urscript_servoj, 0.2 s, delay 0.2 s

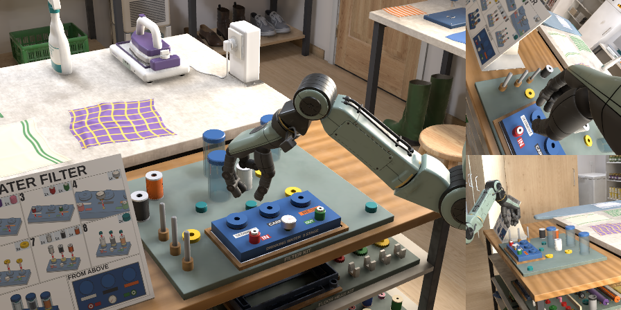R joints -45 4 122 -7 -90 9, 431 340 181, 0 -1 -100, 83 55 0, 25, tips 20 35 149, 31 79 150, 8 78 150, -13 48 79. Torso joints 789. Base. Camera -564 955 927, 75 -44 -49, -50 -87 0
servoj([-0.7818, 0.0722, 2.1297, -0.1218, -1.5692, 0.1570])
rq_move(200)
set_thumb([0.020, 0.035, 0.149])
set_index([0.031, 0.079, 0.150])
set_middle([0.008, 0.078, 0.150])
set_ring([-0.013, 0.048, 0.079])
set_torso([0.789])
set_base([0.000, 0.000, 0.0000])

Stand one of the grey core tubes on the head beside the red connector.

servoj([-0.9042, 0.2336, 1.8792, -0.1626, -1.4871, 0.2326])
rq_move(218)
set_thumb([0.020, 0.041, 0.147])
set_index([0.030, 0.076, 0.149])
set_middle([0.008, 0.074, 0.149])
set_ring([-0.013, 0.048, 0.078])
